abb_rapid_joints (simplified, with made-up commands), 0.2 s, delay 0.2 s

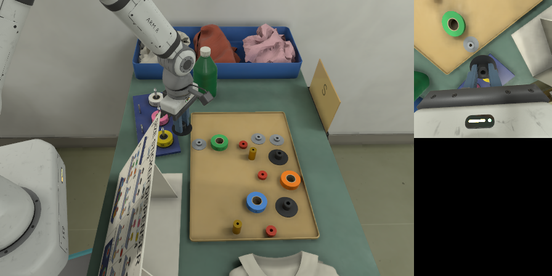R joints -23 34 115 0 31 74, 499 189 101, 1 0 -100, -76 -64 0, 22. Torso joints 489. Base. Camera 365 -398 720, 22 62 -75, 95 -32 1
MoveAbsJ [-23.4,33.6,115.2,-0.4,31.0,73.6], v10, fine, tool0;
g_MoveTo 21.9;
Set_torso [488.6];
Set_base [0.0,0.0,0.0];

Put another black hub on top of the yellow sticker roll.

MoveAbsJ [-29.7,30.6,120.6,0.1,28.6,79.5], v150, fine, tool0;
g_MoveTo 17.6;
Set_base [0.2,0.0,0.0];
